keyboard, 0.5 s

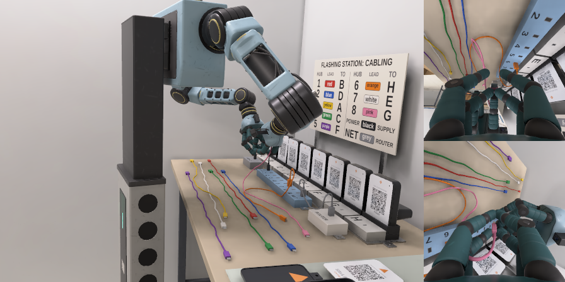R 180 246 1234, -28 65 70, -28 -76 59, 0, tips 19 -2 131, 19 7 132, -19 9 130, -19 -10 130. L 181 260 1280, 23 82 -53, 92 0 39, 15, tips 18 16 131, 19 -15 131, -19 -8 128, -19 8 128. Base. Camera 407, 1 18 98, 100 -3 0

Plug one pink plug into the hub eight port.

R> index 0 -1 -1 middle 0 -2 -1 ring 0 1 -1 L> z12 thumb 0 8 0 index 0 -8 0 middle 0 -24 9 ring 0 25 9
